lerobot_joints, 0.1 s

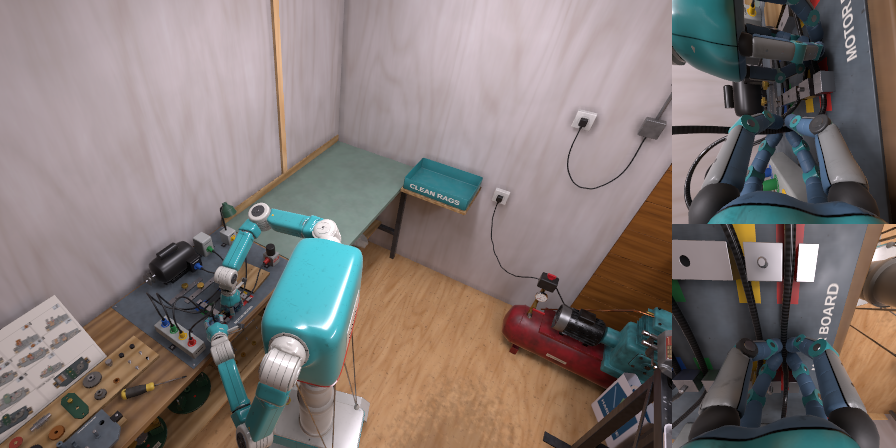R joints 79 34 -90 103 79 -72 -31, 391 -82 878, 0 1 -100, -46 89 0, 9, tips 0 -11 123, 11 0 123, 0 11 123, -11 0 122. L joints 10 19 -38 116 -153 40 -134, 422 10 920, 59 -73 -33, -74 -32 -59, 9, tips 0 11 123, 10 0 122, 0 -11 122, -12 0 123. Torso joints 495. Base. Camera -221 782 2226, 16 -74 -65, -97 -24 4
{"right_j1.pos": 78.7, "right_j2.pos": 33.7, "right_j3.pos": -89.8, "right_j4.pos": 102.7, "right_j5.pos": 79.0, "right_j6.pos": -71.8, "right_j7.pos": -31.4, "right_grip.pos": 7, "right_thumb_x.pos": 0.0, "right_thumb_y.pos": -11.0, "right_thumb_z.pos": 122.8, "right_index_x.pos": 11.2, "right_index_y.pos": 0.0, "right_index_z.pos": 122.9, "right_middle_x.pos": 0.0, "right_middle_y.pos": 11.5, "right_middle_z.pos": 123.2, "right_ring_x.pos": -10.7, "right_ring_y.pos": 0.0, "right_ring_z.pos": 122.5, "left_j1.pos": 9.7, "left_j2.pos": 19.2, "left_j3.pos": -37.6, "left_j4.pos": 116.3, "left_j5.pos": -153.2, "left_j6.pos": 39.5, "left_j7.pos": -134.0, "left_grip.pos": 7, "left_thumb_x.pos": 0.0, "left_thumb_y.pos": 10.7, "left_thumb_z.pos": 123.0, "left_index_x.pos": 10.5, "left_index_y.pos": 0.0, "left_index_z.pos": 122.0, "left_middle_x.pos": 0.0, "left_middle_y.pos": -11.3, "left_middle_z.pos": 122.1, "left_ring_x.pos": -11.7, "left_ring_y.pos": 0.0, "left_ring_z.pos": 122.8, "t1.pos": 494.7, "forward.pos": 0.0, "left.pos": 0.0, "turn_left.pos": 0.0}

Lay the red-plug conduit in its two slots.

{"right_j1.pos": 78.7, "right_j2.pos": 33.7, "right_j3.pos": -89.8, "right_j4.pos": 102.7, "right_j5.pos": 79.0, "right_j6.pos": -71.8, "right_j7.pos": -31.3, "right_grip.pos": 18, "right_thumb_x.pos": 0.0, "right_thumb_y.pos": -18.5, "right_thumb_z.pos": 123.2, "right_index_x.pos": 18.7, "right_index_y.pos": 0.0, "right_index_z.pos": 123.3, "right_middle_x.pos": 0.0, "right_middle_y.pos": 19.0, "right_middle_z.pos": 122.7, "right_ring_x.pos": -19.2, "right_ring_y.pos": 0.0, "right_ring_z.pos": 122.9, "left_j1.pos": 9.6, "left_j2.pos": 19.1, "left_j3.pos": -37.7, "left_j4.pos": 116.2, "left_j5.pos": -153.2, "left_j6.pos": 39.5, "left_j7.pos": -133.9, "left_grip.pos": 0, "left_thumb_x.pos": 0.0, "left_thumb_y.pos": 0.9, "left_thumb_z.pos": 117.5, "left_index_x.pos": -3.2, "left_index_y.pos": 0.0, "left_index_z.pos": 114.9, "left_middle_x.pos": 0.0, "left_middle_y.pos": 2.4, "left_middle_z.pos": 114.9, "left_ring_x.pos": 3.4, "left_ring_y.pos": 0.0, "left_ring_z.pos": 115.1, "t1.pos": 494.7, "forward.pos": 0.0, "left.pos": 0.0, "turn_left.pos": 0.0}
